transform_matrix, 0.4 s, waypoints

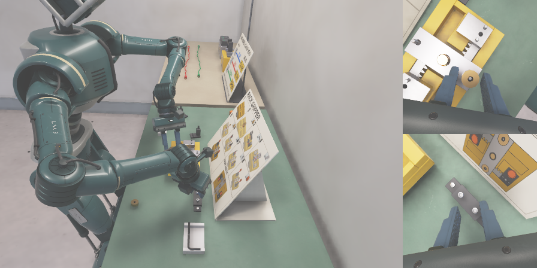R 454 -253 51, 21 37 -90, 86 -51 -1, 30. L 362 -66 87, 15 -34 -93, -93 -38 -1, 34. Base. Camera 435 -957 705, 3 85 -53, 100 -1 5
right matrix: 0.469 0.858 0.209 0.454 0.773 -0.513 0.374 -0.253 0.428 -0.014 -0.904 0.051; gripper: 0.030
left matrix: 0.344 -0.927 0.152 0.362 -0.862 -0.376 -0.340 -0.066 0.372 -0.014 -0.928 0.087; gripper: 0.034
base: 0.000 0.000 0.000

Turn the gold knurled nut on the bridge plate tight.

right matrix: 0.469 0.858 0.209 0.454 0.773 -0.513 0.374 -0.254 0.428 -0.014 -0.904 0.051
left matrix: 0.376 -0.927 0.013 0.364 -0.927 -0.376 0.010 -0.066 -0.004 -0.016 -1.000 0.088
